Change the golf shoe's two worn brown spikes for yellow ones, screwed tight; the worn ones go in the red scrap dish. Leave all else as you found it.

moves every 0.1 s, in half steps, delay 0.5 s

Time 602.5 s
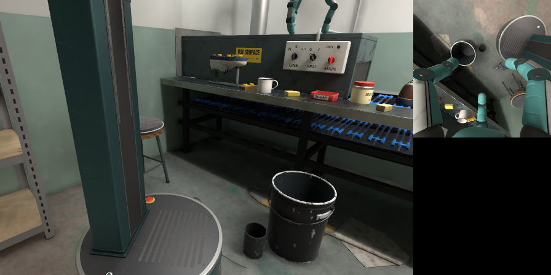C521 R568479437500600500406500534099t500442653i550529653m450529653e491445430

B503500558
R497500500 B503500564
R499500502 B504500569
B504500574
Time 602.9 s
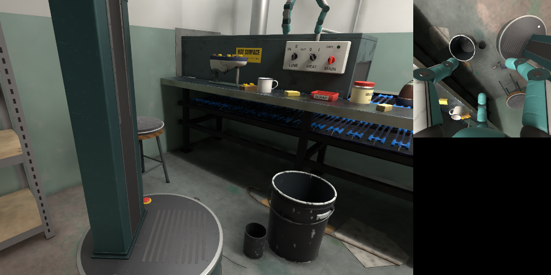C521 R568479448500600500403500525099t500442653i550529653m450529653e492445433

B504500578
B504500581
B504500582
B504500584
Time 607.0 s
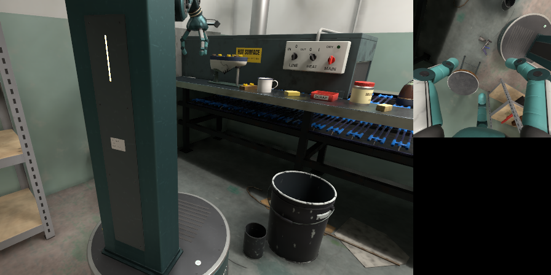C521 R488500544500600500438500421099t500442653i550529653m450529653e471464468

R500542500e500542500
R500542500e500542500
R500540500e500542500
R500542500e500542500
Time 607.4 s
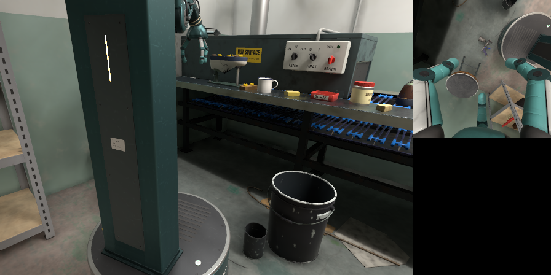C521 R488509544500600500438500421099t500442653i550529653m450529653e471473468

R500542500e500542500
R500542500e500542500
R500540500e500542500
R500542500e500542500
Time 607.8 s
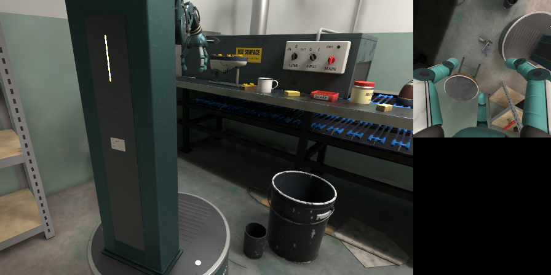C521 R488517544500600500438500421099t500442653i550529653m450529653e471482468

R500542500e500542500
R500542500e500542500
R500540500e500542500
R500542500e500542500
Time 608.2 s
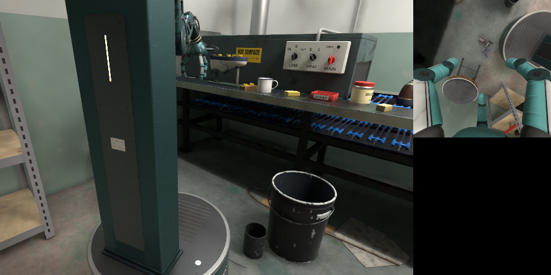C521 R488527544500600500438500421099t500442653i550529653m450529653e471491468

R500540500e500542500
R500542500e500542500
R500542500e500542500
R500542500e500542500
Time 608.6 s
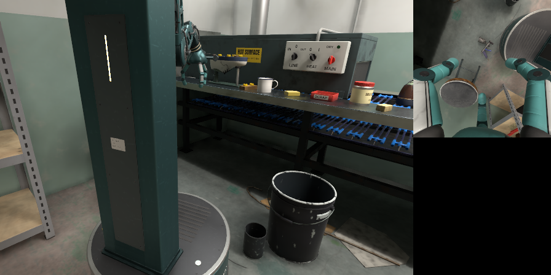C521 R488536544500600500438500421099t500442653i550529653m450529653e471500468

R500542500e500542500
R500542500e500542500
R500542500e500542500
R500540500e500542500
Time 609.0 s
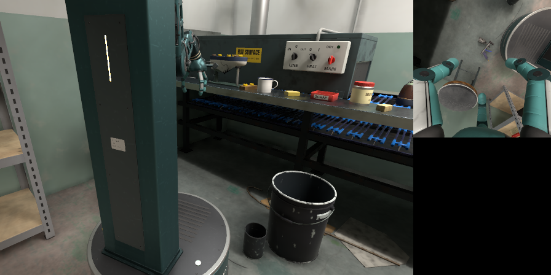C521 R488545544500600500438500421099t500442653i550529653m450529653e471509468

R500542500e500542500
R500542500e500542500
R500540500e500542500
R500540500e500542500
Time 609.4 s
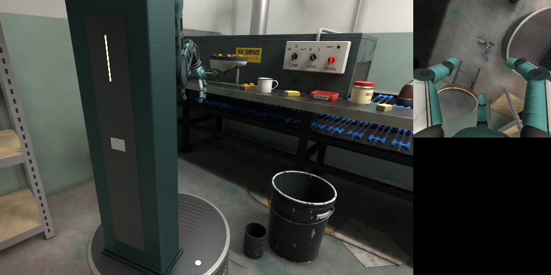C521 R488553544500600500438500421099t500442653i550529653m450529653e471518468

R500542500e500542500
R500542500e500542500
R500540500e500542500
R500534500e500542503
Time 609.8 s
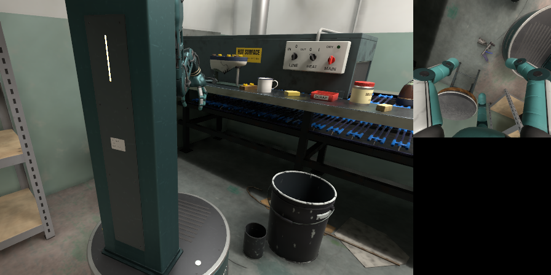C521 R488563544500600500438500421099t500442653i550529653m450529653e471527468

R500528500e500538503
R500520500e500528503
R500514500e500516500
hold
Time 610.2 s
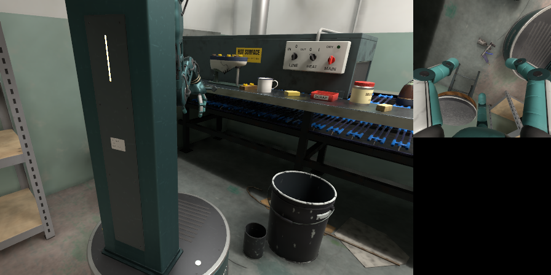C521 R488572544500600500438500421099t500442653i550529653m450529653e471536468

hold
hold
R500504500
R500508500e500508500
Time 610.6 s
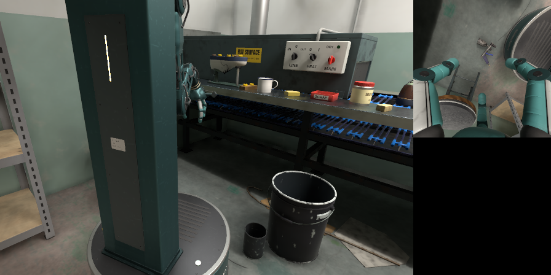C521 R488577544500600500438500421099t500442653i550529653m450529653e471544469

R500516500e500516500
R500522500e500524500
R500528500e500528500
R500534500e500536500
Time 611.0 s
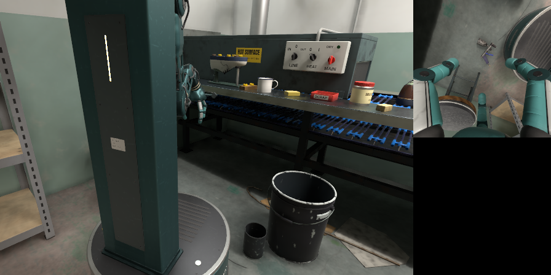C521 R488579544500600500438500421099t500442653i550529653m450529653e471545469

R500542500e500542500
R500548500e500544500
R500552500e500544497
R500552500e500544497
